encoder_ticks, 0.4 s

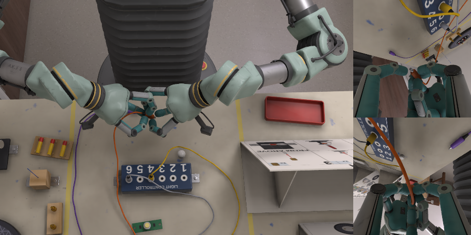R joints 66 40 -68 112 -107 71 53, 457 -24 138, 0 70 -71, -99 12 12, 7, tips 0 -10 131, 9 5 133, -13 6 133. L joints 61 33 -64 111 -115 76 40, 452 -16 129, 0 -71 -71, 99 -8 8, 22, tips 0 20 132, 16 -9 132, -17 -9 132. Torso joints 368. Base. Camera 840 8 1055, -38 4 -92, 3 100 3
2796,2502,1270,3320,834,2858,2656,7,0,-10,131,9,5,133,-13,6,133,2744,2425,1321,3315,735,2911,2505,22,0,20,132,16,-9,132,-17,-9,132,368,0,0,2048

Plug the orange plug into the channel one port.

2883,2420,1201,3249,772,2941,2681,0,0,3,121,-10,-6,116,11,-4,113,2842,2493,1335,3378,767,3023,2563,23,0,20,132,15,-9,132,-17,-8,132,368,0,0,2048
